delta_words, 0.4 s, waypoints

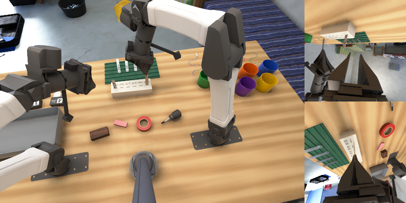R -25 501 430, -28 94 -18, 9 -16 -98, 0. L -233 491 359, 33 63 70, -90 -1 44, 27. Camera 1429, 0 86 51, 100 0 0

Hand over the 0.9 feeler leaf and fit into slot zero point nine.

R left 2 down 7 away 3 ccw 2 L right 0 tipaway 0
